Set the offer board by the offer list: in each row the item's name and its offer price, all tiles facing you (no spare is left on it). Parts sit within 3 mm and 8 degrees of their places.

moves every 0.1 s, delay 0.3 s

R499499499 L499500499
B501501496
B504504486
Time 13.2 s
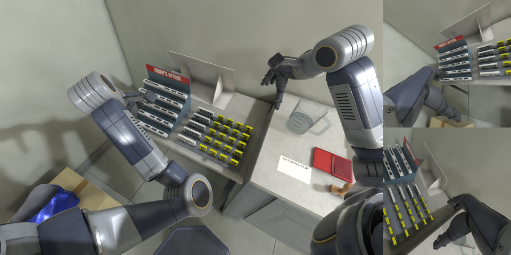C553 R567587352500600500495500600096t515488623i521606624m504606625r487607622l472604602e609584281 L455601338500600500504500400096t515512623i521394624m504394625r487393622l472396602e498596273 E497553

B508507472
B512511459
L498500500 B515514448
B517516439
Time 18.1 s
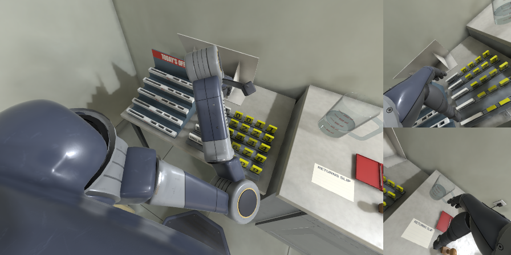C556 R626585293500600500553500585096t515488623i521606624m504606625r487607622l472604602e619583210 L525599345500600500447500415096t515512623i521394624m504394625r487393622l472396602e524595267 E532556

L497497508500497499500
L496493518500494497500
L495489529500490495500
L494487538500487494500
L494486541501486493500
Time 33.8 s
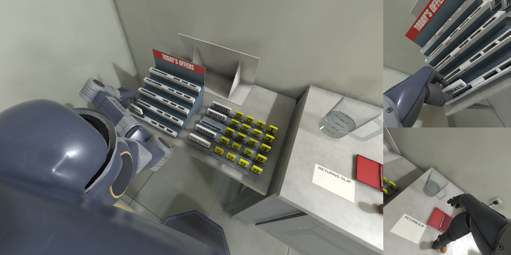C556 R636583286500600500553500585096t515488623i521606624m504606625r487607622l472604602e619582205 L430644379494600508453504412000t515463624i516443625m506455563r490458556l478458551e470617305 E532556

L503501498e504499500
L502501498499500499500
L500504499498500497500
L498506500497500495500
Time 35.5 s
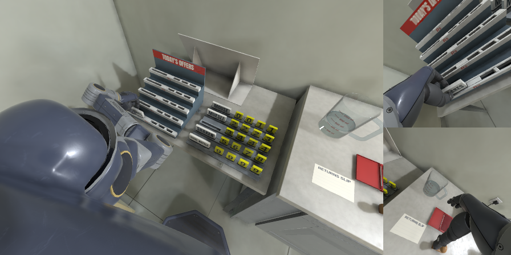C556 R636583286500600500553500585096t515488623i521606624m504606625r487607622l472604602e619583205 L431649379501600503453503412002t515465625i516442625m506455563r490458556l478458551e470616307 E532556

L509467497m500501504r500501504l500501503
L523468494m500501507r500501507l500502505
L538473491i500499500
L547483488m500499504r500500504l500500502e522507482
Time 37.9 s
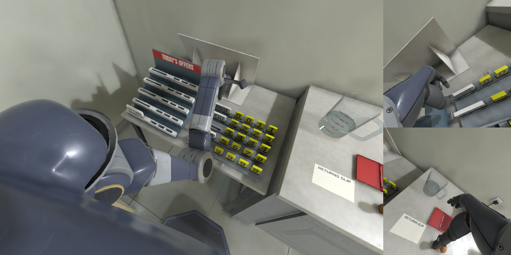C556 R636583286500600500553500585096t515488623i521606624m504606625r487607622l472604602e619582205 L537632383500600502453502412010t515471625i515435625m507456574r490460566l478461560e501611292 E532556

L497526499
L498518499
L498512500
L499506500
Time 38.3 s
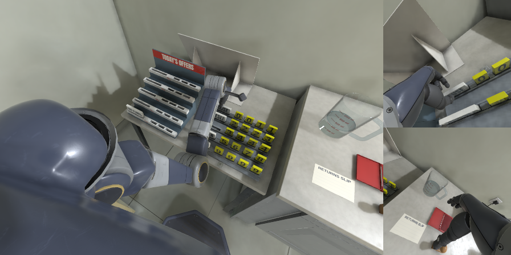C556 R636583286500600500553500585096t515488623i521606624m504606625r487607622l472604602e619582205 L539646384501600502453503412010t515471625i515435625m507456574r490460566l478461560e498614290 E532556

hold
hold
hold
hold
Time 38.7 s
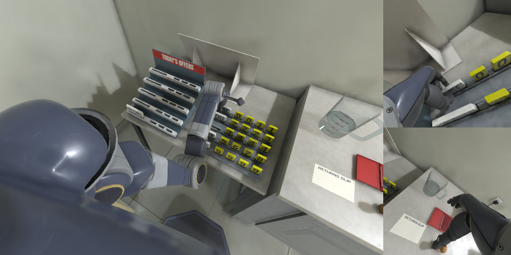C556 R636583286500600500553500585096t515488623i521606624m504606625r487607622l472604602e619582205 L539650384501600502453503412010t515471625i515435625m507456574r490460566l478461560e497615289 E532556

hold
L498499500
Le503498499
L498499500
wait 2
Lt500495500i500504500
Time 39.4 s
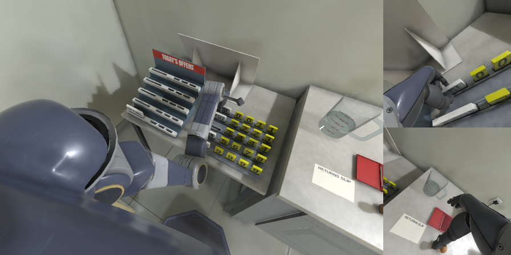C556 R636583286500600500553500585096t515488623i521606624m504606625r487607622l472604602e619582205 L538650384501600502453503412010t515471625i515435625m507456574r490460566l478461560e498615289 E532556

Lt500494500i500505500
Li500505500
Lt500495500i501505500
Lt500495500i501505500
Lt500495500i501505500
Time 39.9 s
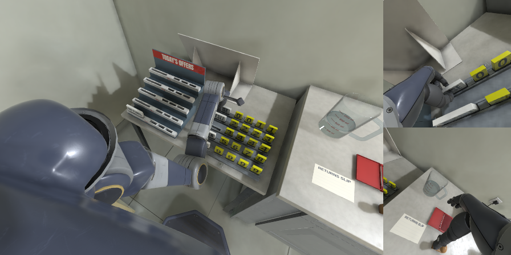C556 R636583286500600500553500585096t515488623i521606624m504606625r487607622l472604602e619582205 L538650384501600502453503412003t515466625i515440626m507456574r490460566l478461560e498615289 E532556

Lt500496498i500504498
Lt501492497i501509497m500500498r500500498l501500498
L498499499t501489495i502512495m500500497r500500497
L498490499t501489496i502511496m500500497r500500497l501500497
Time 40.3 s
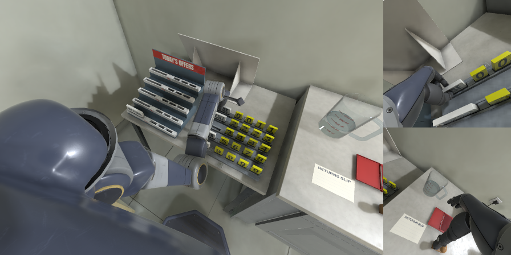C556 R636583286500600500553500585096t515488623i521606624m504606625r487607622l472604602e619582205 L538650384501600503453503412000t515463625i516442626m507456574r490460566l478461560e498615289 E532556

L499480500t501488496i502512496m500500497r500500497
L499470500m500500497r500500497l500500498
L499464499m500500497r500500497l500500498
L499455499
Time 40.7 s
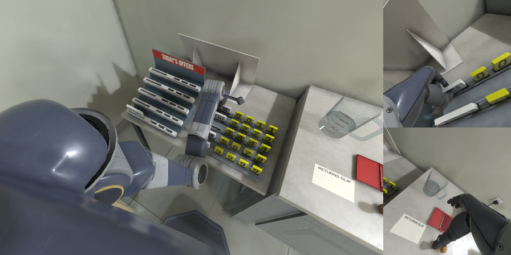C556 R636583286500600500553500585096t515488623i521606624m504606625r487607622l472604602e619582205 L538646384501600502453503412000t515463624i516443625m507456571r490460563l479460557e499614289 E532556

L497449499501500501500m500500497r500500497l500499498
L486450498
L473459495m500500497r500499497l500499498e507491509
L458478492500500501500
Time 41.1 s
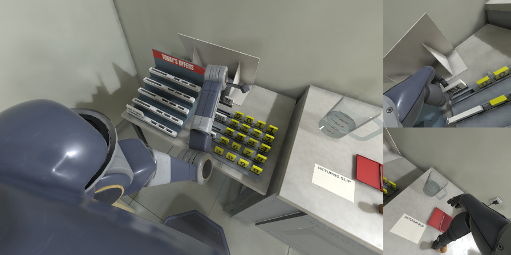C556 R636583286500600500553500585096t515488623i521606624m504606625r487607622l472604602e619582205 L538627384501600504453504412000t515463624i516443626m507456567r490460560l479460554e503610293 E532556

L449496490m500500497l500499498
L445506489500501501500m500499498r499499499
L445509489
L445510491500500501500
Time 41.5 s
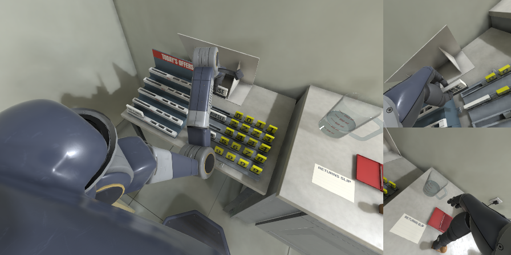C556 R636583286500600500553500585096t515488623i521606624m504606625r487607622l472604602e619582205 L522616381500600504453504412000t515463624i516443626m507456564r490459557l478459552e501610294 E532556

L445509494r500498499
L445509497500500501500
L445509501501500502500
L446509505e489499511
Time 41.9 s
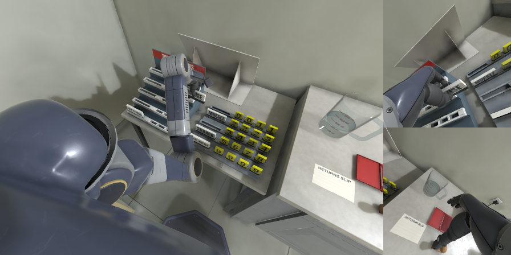C556 R636583286500600500553500585096t515488623i521606624m504606625r487607622l472604602e619582205 L499620377499600505452504412000t515463624i516443626m507455563r490458556l478458551e493616293 E532556

L446509509
L447508512500500501500
L447508514
L447508515501500501500
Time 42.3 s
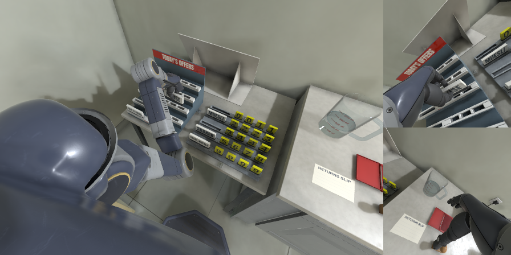C556 R636583286500600500553500585096t515488623i521606624m504606625r487607622l472604602e619583205 L475625379497600506452504412000t515463624i516443626m507455563r490457556l478458551e487617297 E532556

L448508515
L454508512501500501500
L461508510e486491518
L470508508
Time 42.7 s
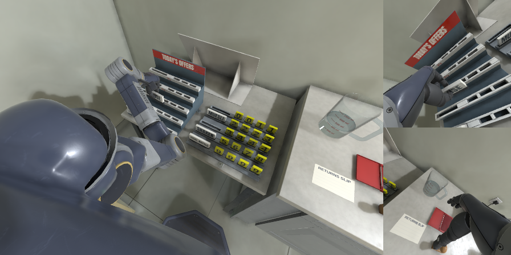C556 R636583286500600500553500585096t515488623i521606624m504606625r487607622l472604602e619583205 L453629386496600506452504412000t515463624i516443626m507455563r490457556l478458551e479613308 E532556

L478509506
L486509503
L493507501
L498504500
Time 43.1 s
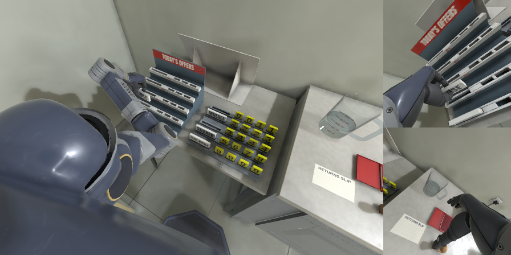C556 R636583286500600500553500585096t515488623i521606624m504606625r487607622l472604602e619582205 L439633390495600507452504412000t515463624i516443626m507455563r490457556l478458551e473610314 E532556

hold
hold
hold
hold
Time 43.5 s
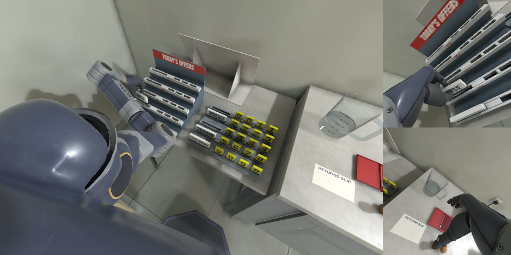C556 R636583286500600500553500585096t515488623i521606624m504606625r487607622l472604602e619582205 L437635391495600507452504412000t515463624i516443626m507455563r490457556l478458551e472610314 E532556

hold
Lt502488497
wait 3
L500504498501499500500
L499509498502498500500
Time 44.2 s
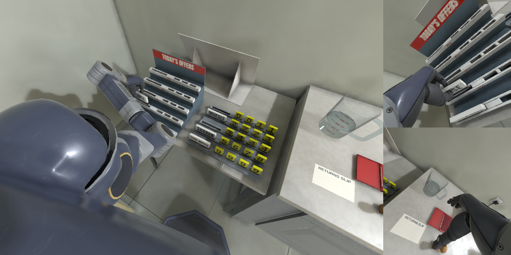C556 R636583286500600500553500585096t515488623i521606624m504606625r487607622l472604602e619582205 L437635391495600507452504412000t515463625i516443626m507455563r490457556l478458551e472610314 E532556

L499510499
L500507499
L502504498
L503502497
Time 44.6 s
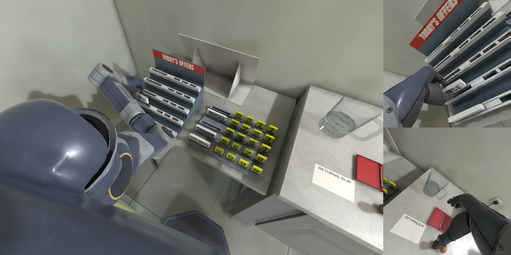C556 R636583286500600500553500585096t515488623i521606624m504606625r487607622l472604602e619582205 L437638390495600508454505412000t515463625i516443626m507455563r490457556l478458551e473612312 E532556

L503501498
L502501498499500499500
L500504499498500497500
L498506501498500495500
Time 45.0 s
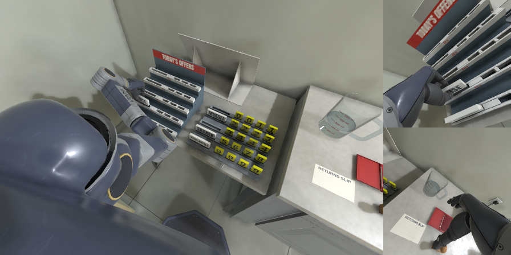C556 R636583286500600500553500585096t515488623i521606624m504606625r487607622l472604602e619582205 L438640390495600508453505412000t515463625i516443626m507455563r490457556l478458551e473613310 E532556

L497507501498500495500
L497506500498500497500
L498504500
hold
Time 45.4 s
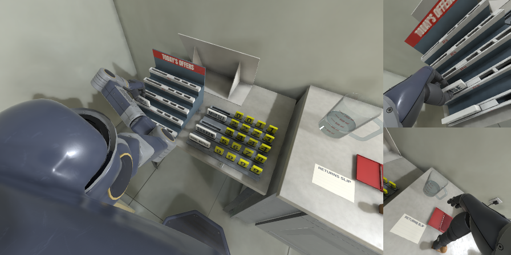C556 R636583286500600500553500585096t515488623i521606624m504606625r487607622l472604602e619582205 L438642390500600506454505411000t515463625i516443626m507455563r490457556l478458551e472612312 E532556

hold
hold
Lt501491497i501509497
L499501499t500497499i500503499
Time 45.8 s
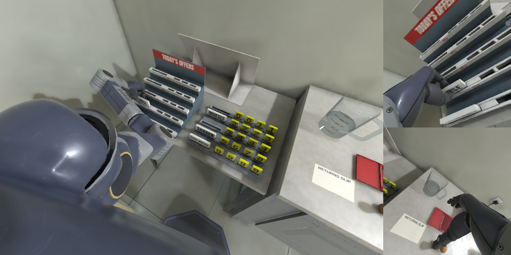C556 R636583286500600500553500585096t515488623i521606624m504606625r487607622l472604602e619582206 L438643390501600504454505411000t515463625i516443626m507455563r490457556l478458551e471612313 E532556

Lt500501500i500499500
L499499500t500502500i500498500
L499491499t500503500i500497500
L500482499t500504500i499496500
L504472498t500506500i499494500m500502503r500502504l500502504
L510467495m500501504l500501503
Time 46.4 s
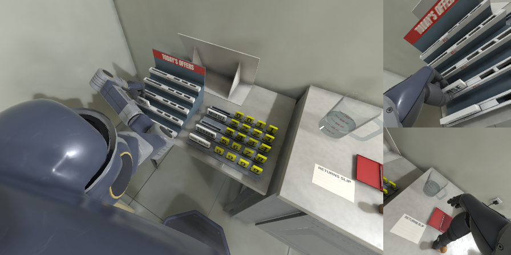C556 R636583286500600500553500585096t515488623i521606624m504606625r487607622l472604602e619582205 L438641390501600504454504411003t515466625i516441626m507455563r490457556l478458551e471611313 E532556

L525470489i500498500m500501507r500502507l501502506e516498499
L539478484m500500504r500501504
L548489481r500500504l501501504
L551497480m499500502r500500502
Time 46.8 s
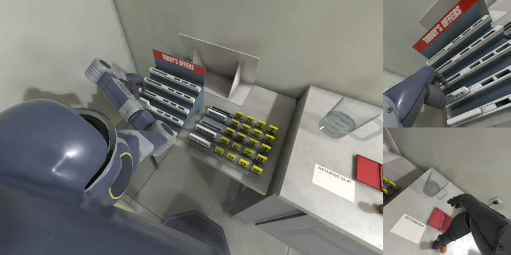C556 R636583286500600500553500585096t515488623i521606624m504606625r487607622l472604602e620582205 L443629388501600505454505411011t515471625i515435626m507456567r490459560l478460555e475610314 E532556

L551501480499501499500r500500502
L551501480m500500502r500500502l500500501
L551501482m500500502e513509469
L552501484m500500502
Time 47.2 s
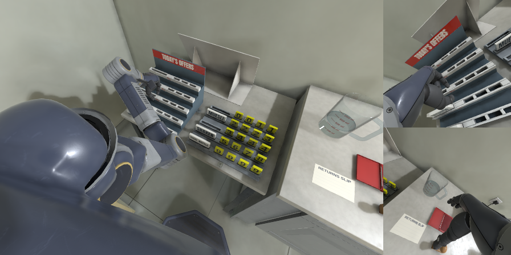C556 R636583286500600500553500585096t515488623i521606624m504606625r487607622l472604602e619582205 L465626380501600504453504412011t515471625i515435626m506457571r490459565l479461559e484616302 E532556

L553501488499500500500m500500502
L554501491m500500502
L554501494r500501500
L554501496
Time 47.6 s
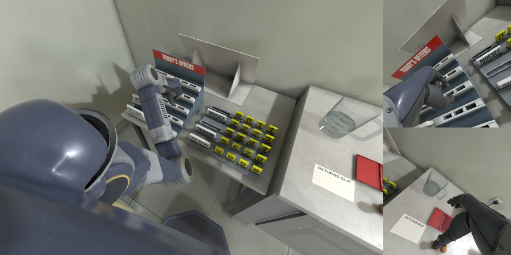C556 R636583286500600500553500585096t515488623i521606624m504606625r487607622l472604602e619582205 L488627373501600504453504412010t515471625i515435626m506457573r490459566l479461560e488620289 E532556

L554501499
L553503501e518493497
L550512501
L543523501500501499500
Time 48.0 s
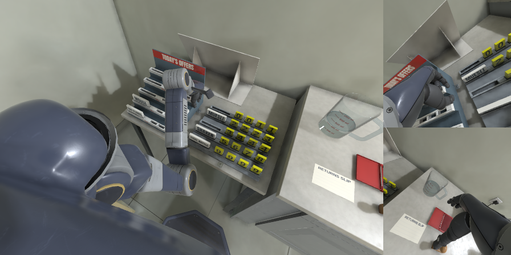C556 R636583286500600500553500585096t515488623i521606624m504606625r487607622l472604602e619582205 L512628371501600503453503412010t515471625i515435626m506457574r490460566l479461560e492619284 E532556

L526531500
L510535500
L501533500
L498527499
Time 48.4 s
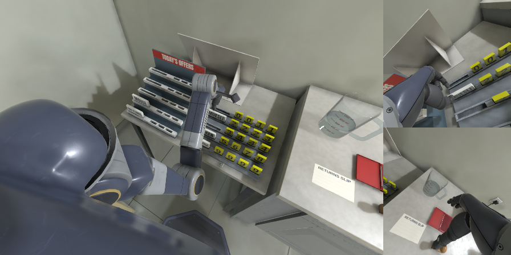C556 R636583286500600500553500585096t515488623i521606624m504606625r487607622l472604602e619582205 L530636372501600503452503412010t515471625i515435626m506457574r490460566l479461560e495618282 E532556

L499518499
L499511500
L499506500
hold
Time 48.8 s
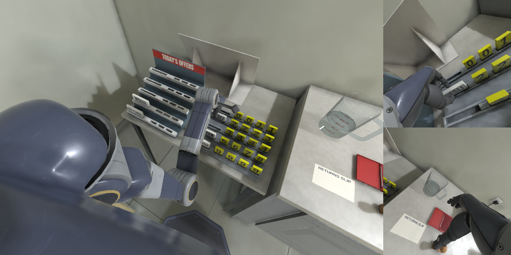C556 R636583286500600500553500585096t515488623i521606624m504606625r487607622l472604602e619582205 L531648372502600503452503412010t515471625i515435626m506457574r490460566l479461560e491621279 E532556

hold
hold
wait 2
L498499500
hold
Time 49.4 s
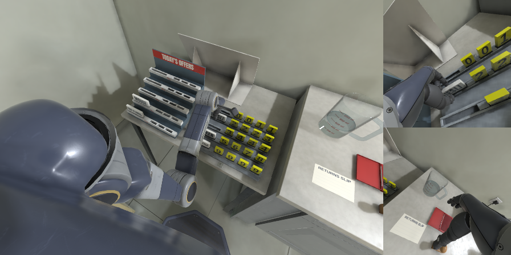C556 R636583286500600500553500585096t515488623i521606624m504606625r487607622l472604602e619582205 L531650372502600503452503412010t515471625i515435626m506457574r490460566l479461560e490621279 E532556

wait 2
Lt500493500i500506500
hold
Lt500493500i501507500
Lt500494500i501506500
Lt500494500i501507500
Lt500496498i500505498
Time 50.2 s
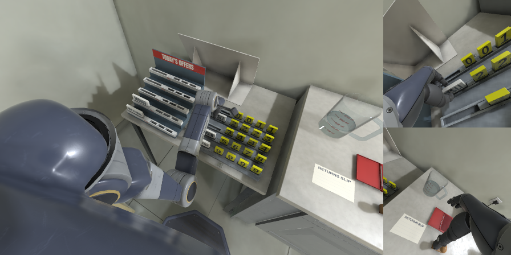C556 R636583286500600500553500585096t515488623i521606624m504606625r487607622l472604602e619582205 L531650372502600503452503412001t515465625i516441626m506457574r490460566l479461560e490621279 E532556

Lt501492496i501509496m500500498r500499498l500499498
Lt501487495i502513495m500500497r500500497l501500497
L498495500i502512496m500500497r500500497l501500497
L498486500m500500497r500500497l501499497
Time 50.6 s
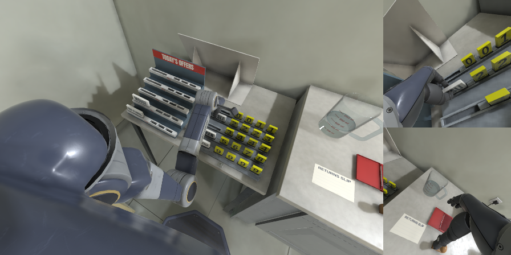C556 R636583286500600500553500585096t515488623i521606624m504606625r487607622l472604602e619582205 L531650372502600503452503412000t515464625i516443626m506457574r490460565l479461559e490621279 E532556

L499476499i502512495m500500497r500500497l501500498
L499468499m500500497r500500497l500500498
L497460501500500501500
L494454502t502488496m500500497r500499497l500500498e521486514
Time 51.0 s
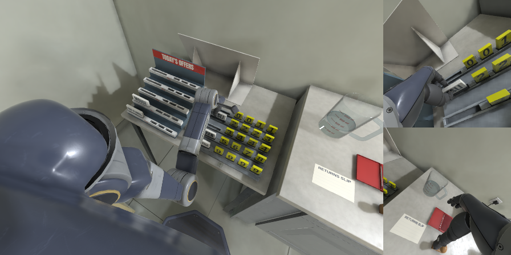C556 R636583286500600500553500585096t515488623i521606624m504606625r487607622l472604602e619582205 L531644372502600503453503412000t515463624i516443626m506456570r490460561l479460555e492620280 E532556

L484456505500500501500
L469466509i502511496m500500497r500499498l500499498
L456479514501500501500
L450491517501500501500m500499497r499499499
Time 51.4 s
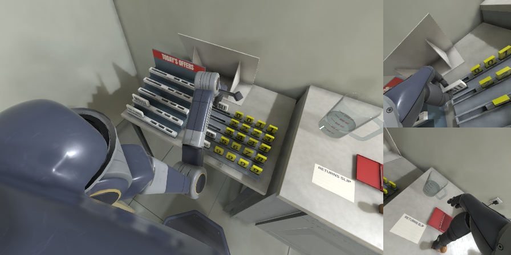C556 R636583286500600500553500585096t515488623i521606624m504606625r487607622l472604602e619582205 L528626373501600503453503412000t515463624i516443625m506456566r490459558l479460553e499615285 E532556

L449497517500500501500
L449498517500500501500r500499499l500499499
L449498516501500501500e493494520
L449498516501500501500
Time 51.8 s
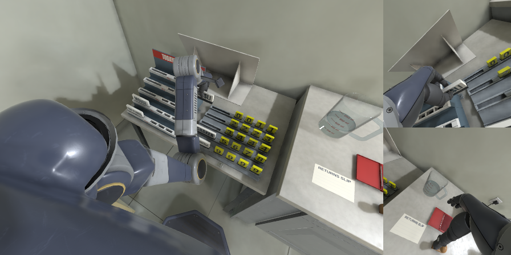C556 R636583286500600500553500585096t515488623i521606624m504606625r487607622l472604602e619582205 L508621380499600504453503412000t515463624i516443626m507455563r490458557l479459552e497614294 E532556

L450498516501500501500
L449498517
L449498517501500501500
L449498516501500502500
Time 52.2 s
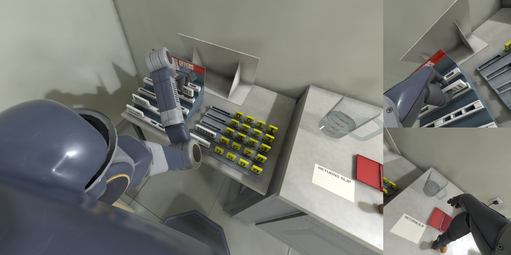C556 R636583286500600500553500585096t515488623i521606624m504606625r487607622l472604602e619582205 L486620387498600505452503412000t515463624i516443626m507455563r490458556l478459551e492611303 E532556

L450498516
L450498516501499501500e481486525
L453501515501499501500e481487522
L459505513501500501500e481490516
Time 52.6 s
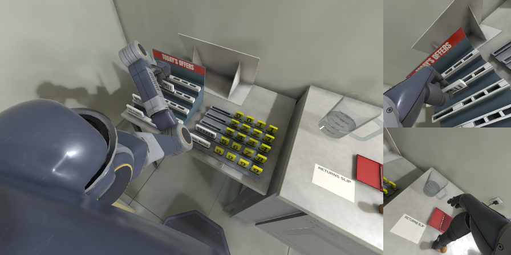C556 R636583286500600500553500585096t515488623i521606624m504606625r487607622l472604602e619582205 L464620395496600506452503412000t515463624i516443626m507455563r490458556l478459551e484607314 E532556

L469510509
L480514505
L490515502
L496513500
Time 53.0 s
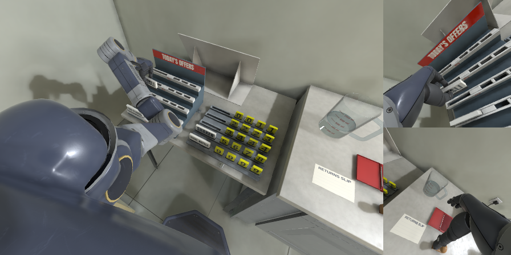C556 R636583286500600500553500585096t515488623i521606624m504606625r487607622l472604602e620582205 L447622401495600506452503412000t515463624i516443626m507455563r490458556l478459551e476602322 E532556

L498508499
hold
hold
hold
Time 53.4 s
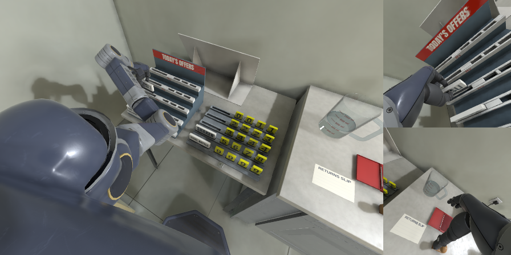C556 R636583286500600500553500585096t515488623i521606624m504606625r487607622l472604602e619582205 L444628402495600506452503412000t515463624i516443626m507455563r490458556l478459551e474604321 E532556

hold
hold
L501499499
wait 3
L499504499501499501500
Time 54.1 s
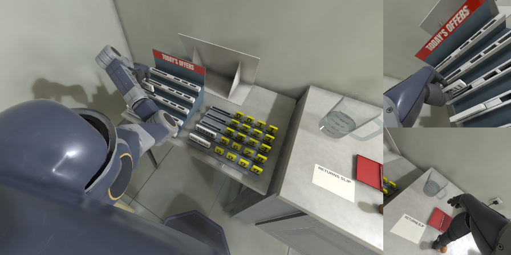C556 R636583286500600500553500585096t515488623i521606624m504606625r487607622l472604602e619582205 L444628402495600507452503412000t515463624i516443626m507455563r490458556l478459551e475604321 E532556

L499509499501499502500
L500509499
L501507499
L502504498
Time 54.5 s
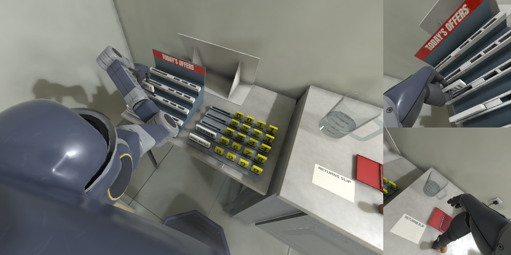C556 R636583286500600500553500585096t515488623i521606624m504606625r487607622l472604602e619582205 L444630402493599507453503412000t515463624i516443626m507455563r490458556l478459551e475605319 E532556

L503502497
L502501497
L502502498499500499500
L500504499498499496500
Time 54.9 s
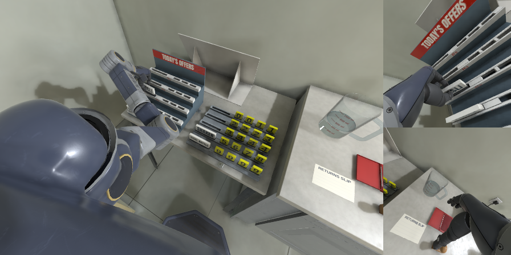C556 R636583286500600500553500585096t515488623i521606624m504606625r487607622l472604602e619582205 L445632401493599508453503412000t515463624i516443626m507455563r490458556l478459551e475606318 E532556

L497506500498499495500
L496507501498500495500
L497506501498501497500
L499503500499500498500
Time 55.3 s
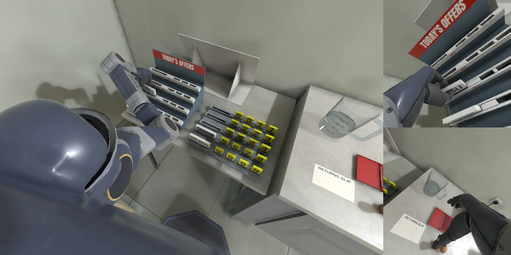C556 R636583286500600500553500585096t515488623i521606624m504606625r487607622l472604602e619582205 L445634401497600505454503411000t515463624i516443626m507455563r490458556l478459551e475606319 E532556

hold
L500501499500500500500
hold
Lt502491497i501509497r500499500
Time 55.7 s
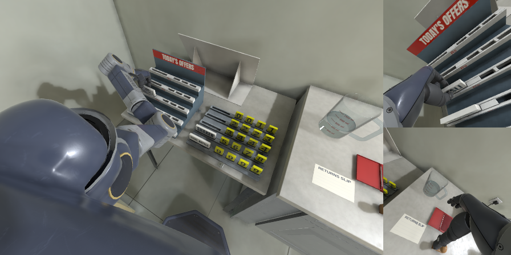C556 R636583286500600500553500585096t515488623i521606624m504606625r487607622l472604602e619583205 L445636402500600503454503411000t515463624i516443625m507455563r490458556l478459551e473605320 E532556

L500500499t501497499i501503499
Lt500501500i500499500r500501500
L499499499t500502500i500498500r500501500
L499497499t500503500i499497500
L499490499t500504500i499496500
L500482499t500505500i499494500m500501505r500500503l500500503
L503472497t500504500m500501504r500501504l500501503
L509468492i500498500m500501507r500501507l501502506
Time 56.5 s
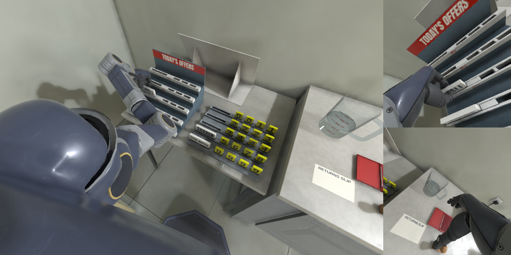C556 R636583286500600500553500585096t515488623i521606624m504606625r487607622l472604602e619582205 L445634401500600503454503411005t515467624i516440626m507455563r490458556l478459551e473605320 E532556

L523474482l500501503e518501495
L535486473m500500505r499501504l500500503e526511482
L542499468m500500502r499500502l500500502
L543507467m500500502r500500502
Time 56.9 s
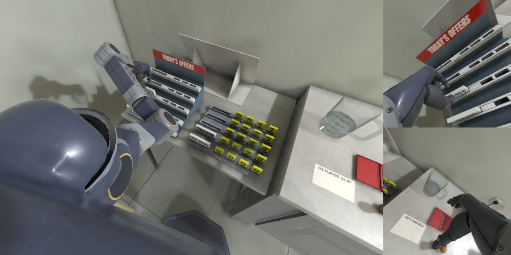C556 R636583286500600500553500585096t515488623i521606624m504606625r487607622l472604602e620582205 L450622398500600504454503411010t515471624i515435626m507457570r491459563l479460556e477603320 E532556

L543510466m499500502
L542510467499501499500l500500501
L542510467
L543510467e504516457
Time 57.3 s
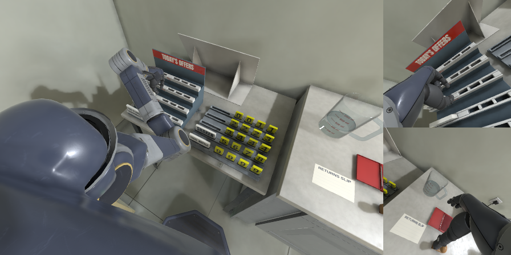C556 R636583286500600500553500585096t515488623i521606624m504606625r487607622l472604602e619582205 L468624384500600504454504411010t515471624i515435626m506457573r490460566l478460558e486613305 E532556

L543510467l501501501
L542510467
L542510467
L542510468
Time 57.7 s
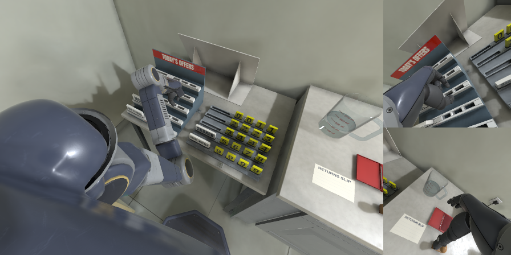C556 R636583286500600500553500585096t515488623i521606624m504606625r487607622l472604602e619582205 L487628370501600503453503412010t515471624i515435626m506457574r490460566l478461559e487621285 E532556

L542512468
L540515470
L531521476
L520527484
